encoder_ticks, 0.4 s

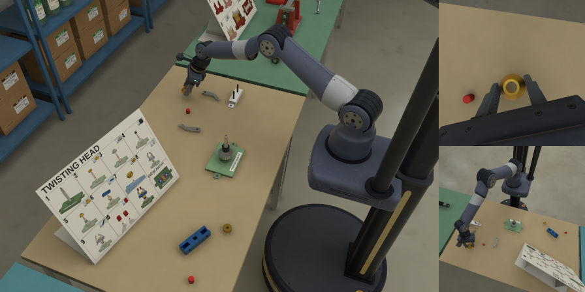R joints 17 74 38 15 47 130, 767 -168 54, 40 8 -91, 40 -91 10, 46. Torso joints 590. Base. Camera 152 1077 1152, 24 -64 -73, -94 -35 0
2239,2894,2477,2222,2585,3524,46,590,0,0,2048

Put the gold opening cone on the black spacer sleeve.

2155,2775,2640,2092,2636,3223,36,590,0,0,2048
